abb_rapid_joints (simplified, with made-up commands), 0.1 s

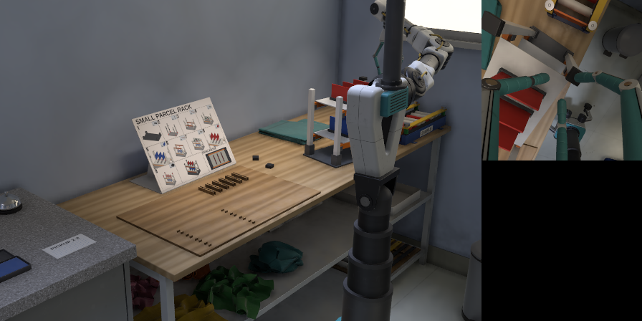R joints 144 84 -120 68 86 -111 173, 374 -785 337, 1 -1 -100, -98 18 -1, 45, tips 0 -29 199, 25 15 199, -25 15 200. Torso joints 368. Base. Camera -790 1627 945, 59 -72 -36, -78 -63 0
MoveAbsJ [143.8,83.6,-120.3,68.4,86.0,-111.4,172.6], v10, fine, tool0;
g_MoveTo 44.7;
Set_thumb [0.0,-28.5,199.4];
Set_index [25.0,14.7,199.5];
Set_middle [-24.8,14.6,199.7];
Set_torso [367.8];
Set_base [0.0,0.0,0.0];

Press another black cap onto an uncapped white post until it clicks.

MoveAbsJ [143.6,81.5,-117.8,74.6,89.7,-114.3,170.6], v300, fine, tool0;
g_MoveTo 44.6;
Set_thumb [0.0,-28.5,199.3];
Set_index [25.4,15.0,199.5];
Set_middle [-24.9,14.7,199.7];
